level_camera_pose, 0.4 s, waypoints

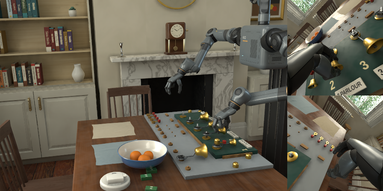R 202 472 1979, 1 100 0, -98 1 -20, 54, tips 17 11 123, 27 82 125, 6 82 125, -13 40 67. L 409 576 1482, 1 100 0, 98 -1 19, 26, tips 17 -28 123, 26 -70 124, 6 -70 124, -13 -42 57. Base. Camera 654, -1 24 97, 100 3 0
R550618745501600500402501480054t500500500i500500500m500500500r500500500 L602644621501600500598499519026t500500500i500500500m500500500r500500500 B500500500

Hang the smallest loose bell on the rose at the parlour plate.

L602647621501600499598499519012t502481494i499511497m500509497r500501501
